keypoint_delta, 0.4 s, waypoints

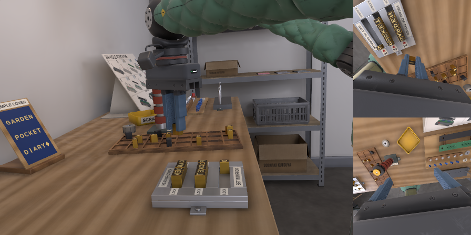R -50 -95 1102, 0 100 0, 10 0 100, 110. L -12 136 600, -1 100 0, -73 -1 68, 17. Camera 234, -1 20 98, 100 7 0

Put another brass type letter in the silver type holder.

R500500499 L568514423510501483494501521
